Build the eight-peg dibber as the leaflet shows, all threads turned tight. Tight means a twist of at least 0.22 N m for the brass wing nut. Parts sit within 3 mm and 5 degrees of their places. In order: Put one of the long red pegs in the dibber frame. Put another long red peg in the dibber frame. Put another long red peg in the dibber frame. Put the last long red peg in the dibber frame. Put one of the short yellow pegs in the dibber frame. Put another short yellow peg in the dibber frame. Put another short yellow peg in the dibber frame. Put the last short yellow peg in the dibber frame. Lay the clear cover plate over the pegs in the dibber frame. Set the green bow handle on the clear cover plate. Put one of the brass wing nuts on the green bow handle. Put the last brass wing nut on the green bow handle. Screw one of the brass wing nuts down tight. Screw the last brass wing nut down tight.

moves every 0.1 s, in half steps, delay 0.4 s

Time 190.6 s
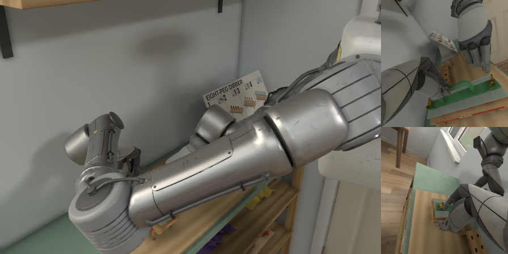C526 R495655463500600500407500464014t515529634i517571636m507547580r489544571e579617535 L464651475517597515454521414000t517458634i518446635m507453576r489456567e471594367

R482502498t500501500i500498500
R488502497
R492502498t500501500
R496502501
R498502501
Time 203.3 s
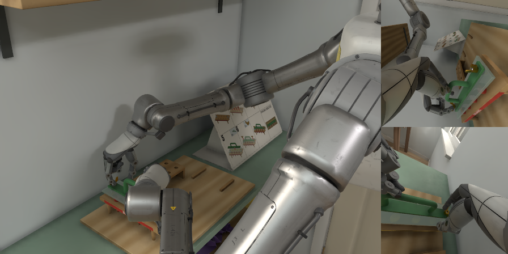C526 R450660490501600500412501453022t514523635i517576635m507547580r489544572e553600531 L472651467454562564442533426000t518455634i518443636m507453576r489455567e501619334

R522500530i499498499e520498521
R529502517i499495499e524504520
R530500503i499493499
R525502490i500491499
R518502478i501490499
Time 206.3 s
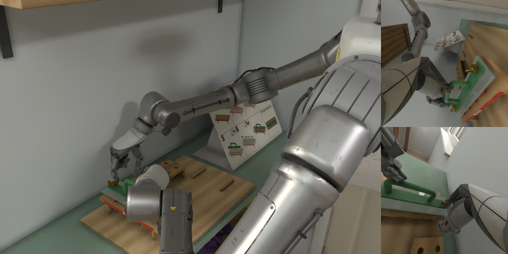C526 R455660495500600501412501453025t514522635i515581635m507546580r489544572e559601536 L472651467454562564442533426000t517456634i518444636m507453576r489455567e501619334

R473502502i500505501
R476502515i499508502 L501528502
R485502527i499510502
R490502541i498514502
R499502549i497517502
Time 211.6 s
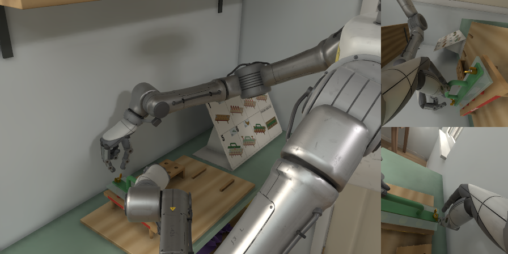C526 R446653497500600500412500453004t516535634i517566636m507547580r489544572e551595533 L472652468454561564442534426000t518452634i517438637m507453576r489455567e501619334

Rt501508498i501492497m500500497r500500497 Lt500496498
R500500500t500501500i500501500m500501500r501500500 Lt500496498
Rt500499501i500501501m500500501r500500501 Lt500496499
Rt499502500i500498500m500500499r500500499 Lt500496499
Rt499498501i499503501m500500499r500500499 Lt500496499
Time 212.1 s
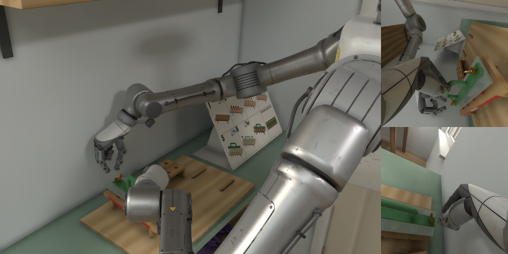C526 R443654497500600500412500453001t516537634i517562635m507547580r489543571e549594531 L472652468454561564442534426000t518452634i517438637m507453576r489455567e501619334

Ri499503501m500500501r500500501 Lt500496498
Lt500496498
R498502501t500499500 Lt500496499
Ri500501500 Lt500496499
Lt500496499
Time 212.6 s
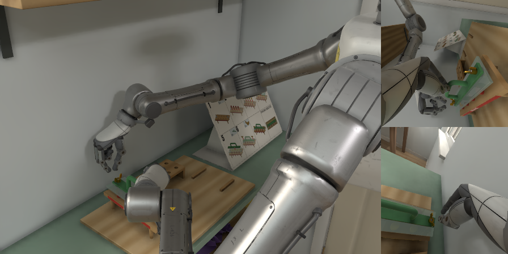C526 R443654497500600500412500453000t517539634i517562635m507547578r489543570e549594531 L472652468454561564442534426000t518452634i517438637m507453576r489455567e501619334

Lt500496498
Lt500496498
R501500502t500498500i500503500 Lt500496499
R505500503t499494500i499506500 Lt500496499
R511502507t499491500i499509500 L503528497t500496499
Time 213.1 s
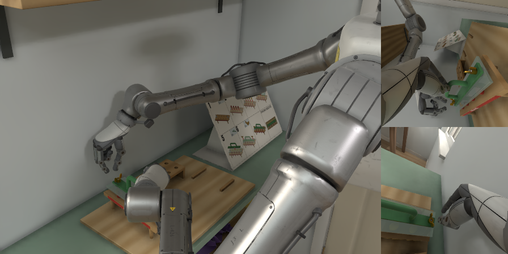C526 R442654497500600500412500453002t516537634i517564635m507547580r489543571e548594531 L472652468454561564442534426000t518452633i517438637m507453576r489455567e501619334

R516502510t498490500i499511500 L503522497t500496498
R520502511t499491500i500509500 L503514497t500496498
R524502512i500506500 L503504497t500496499
R524502512 L502492499t500496499
R522502509 L500484502494504501500t500496499
R521502507 L495482511493508502500t500495498i501511496m500500501
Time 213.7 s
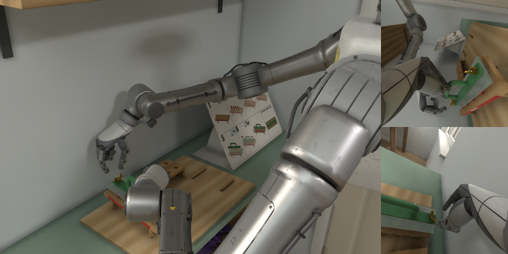C526 R445654499499600500412500453020t514526634i516576635m507547580r489543571e551595534 L472651468454562564442534426000t518452633i517439637m507453576r489455567e501619334

R516502504 L488486524490510506500t500493498i501510497
R508502502 L486492532486514505500t500493498i501509497
R503502503 L486496532486514505500t500498500i500502500m500500501r500501501
L488500524489512503500m500500502r500501502
L495504513493506502500m500500502r500501503
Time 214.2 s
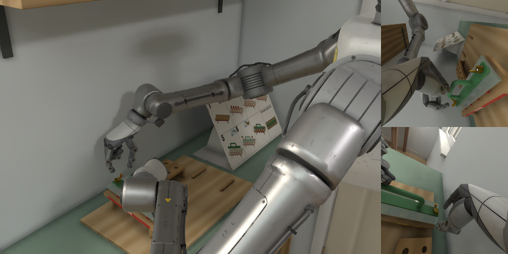C526 R450655501500600500412500453024t514523634i517579635m507547580r489543571e556597537 L470648470456565562438528427000t518455635i518444636m507453576r489455567e494614337

L501504504t501494498i501506498m500500499r499500500
Lt501496499i501504499m500500499r500500499
Lt500497499i500503499r500500499
Li500502500m500500501r500500501
Li501503499r500500501
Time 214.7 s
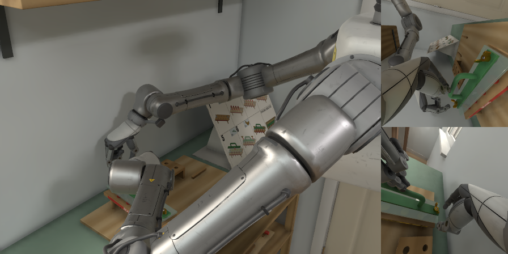C526 R450656501500600500412500453024t514523634i517579635m507547580r489543571e556597537 L467649476459568560432521430000t517456635i518444636m507453578r489457570e483606344

Li501504499
Lt501496498i501506498m500500499r500500499
Lm500500498r500499498
hold
R504498499 Lm500500498r500500498
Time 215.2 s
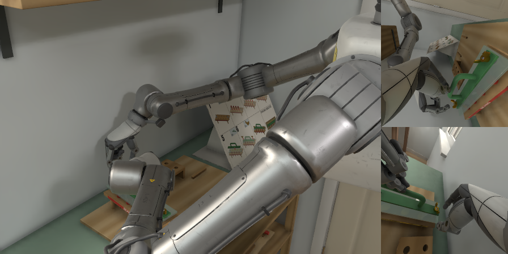C526 R450656501500600500412500453024t514523634i517579635m507547580r489543571e556597537 L467649476459568560432521430000t517455635i518443636m507453578r489456569e483606344

Lm500500498r500500498
R504498499
hold
Li501505499m500500499
hold
L502502500502500500500t501497499
L500506502506500501500i501505498
L501512502
L502516500i501504499
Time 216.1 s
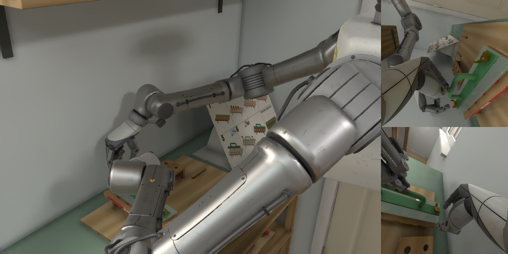C526 R450656501500600500412500453024t514523634i517579635m507547580r489543571e557597538 L467649476459568560432521430000t518455634i518443636m507453574r489456566e483606344

L504518501t502492497i502511496
L504522501t501493498m500500501r500500501
L504526501i501511496m500500502
L504528501
L504528501r500500501
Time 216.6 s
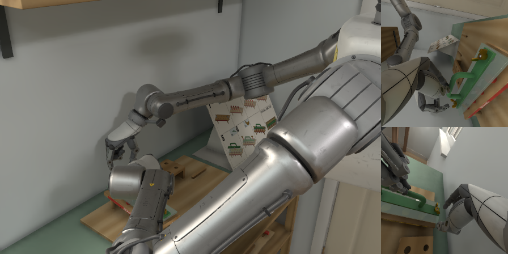C526 R451656501500600500412500453024t514523634i517579635m507547580r489543571e557597537 L467651476458566563432523431000t518455634i519443636m507453574r489456566e484607344

L504528501t501493498
hold
hold
R501504502 L504530501
R501510504499500498500 L504532501
R501516504
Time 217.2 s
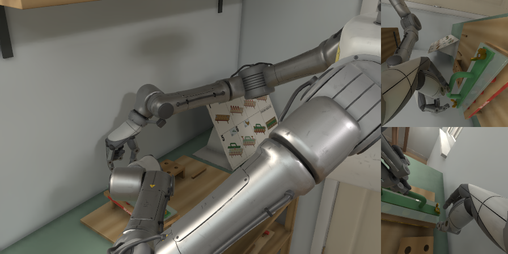C526 R451656501500600500412500453024t514523634i517579635m507547580r489543571e556597537 L467651476458565563431523431000t518455634i518443636m507453575r489456567e484607344

R501518504
R501518502
R501512502
R510506509
R519502517
R525500514
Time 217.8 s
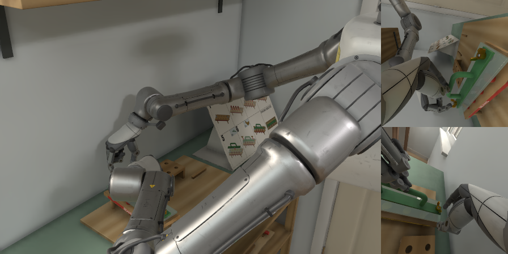C526 R451659501501600500412501453024t514523634i517579635m507547580r489543571e556598536 L467651476458565563431523431000t518455634i518443636m507453575r489456567e484607344

R527500507
R524500495
R519500488500500500500i500496500
R512500482
R506500477i501495500
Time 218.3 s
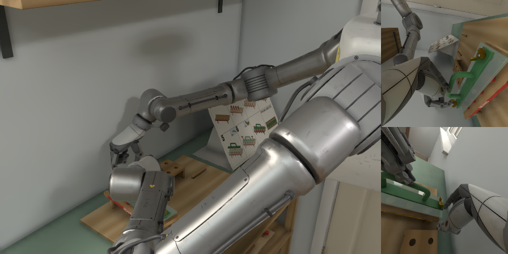C526 R455660503501600500412500453025t514523634i516581636m507547580r489543571e561599539 L467651476458565563431523431000t518455634i518443636m507453575r489456567e484606344

R501502471
R494502472i501497499
R487502476i501500500
R482502481i501502500
R478502491i500504501
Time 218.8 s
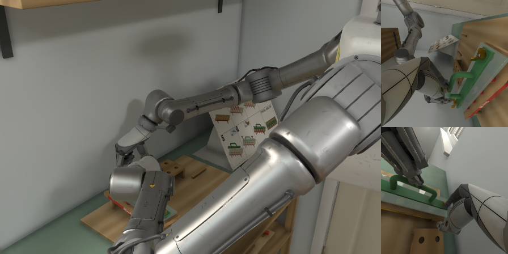C526 R458660499500600500412500453023t514523634i516577636m507547580r489543571e562602539 L467651476458565563431523431000t518455634i518443636m507453575r489456567e484606344

R477500501i500506501
R479500509i499507501
R483500519i499507501
R488500526i499507500
R493500529e494486507
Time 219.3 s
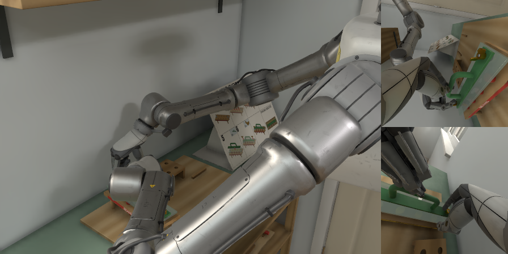C526 R454660494500600500412500453021t514523634i517574635m507547580r489543571e558601535 L467651476458565563431523431000t518455634i518443636m507453575r489456567e484606344

R501500531i498504500e501488513
R509500531 L504534501
R514500528i498498500
R520502521i499496500
R523502514i500494499
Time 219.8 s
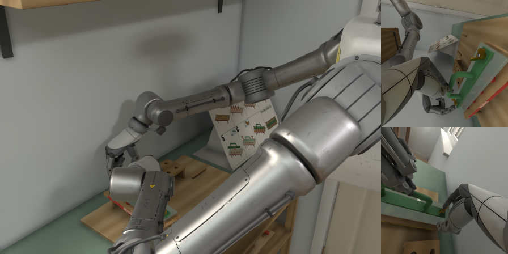C526 R451660499501600500412500452025t514523634i517582635m507547580r489543571e556599536 L467651476458565563431523431000t518455634i518443636m507453575r489456567e484607344

R526502504i500492499
R524502495i501491499
R517502488i501491499
R511502478i502491500
R507502473i502493500
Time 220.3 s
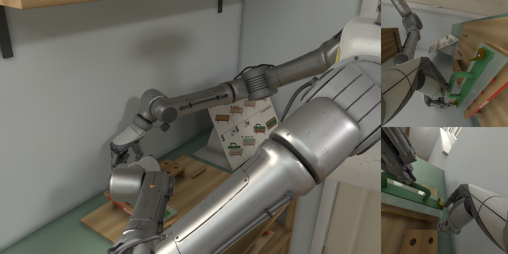C526 R455660503500600500412500453027t514523634i515585636m507547580r489543571e561599539 L467651476458565563431523431000t518455634i518443636m507453575r489456567e484607344

R498502473
R492502473
R485502478i500502500
R481502485i500504501
R479502495i500506501
